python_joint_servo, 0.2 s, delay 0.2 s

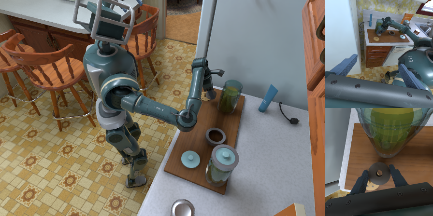R joints 78 41 -65 104 -121 104 74, 533 -210 94, 41 -16 -90, -35 -94 1, 55. L joints 70 91 4 114 -34 95 0, 219 287 404, 43 -71 -55, -85 -52 1, 110. Torso joints 480. Base. Camera 53 -895 862, 18 64 -75, 96 -28 -1
right.servo_j([1.368, 0.707, -1.136, 1.823, -2.111, 1.809, 1.294])
right.gripper.move(0.055)
left.servo_j([1.226, 1.595, 0.064, 1.986, -0.586, 1.653, -0.008])
left.gripper.move(0.110)
torso.move(0.480)
base.move(0.000, 0.000, 0.000)

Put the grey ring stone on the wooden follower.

right.servo_j([1.435, 0.620, -1.228, 1.813, -2.084, 1.809, 1.401])
right.gripper.move(0.051)
left.servo_j([1.209, 1.599, 0.078, 1.986, -0.584, 1.650, -0.011])
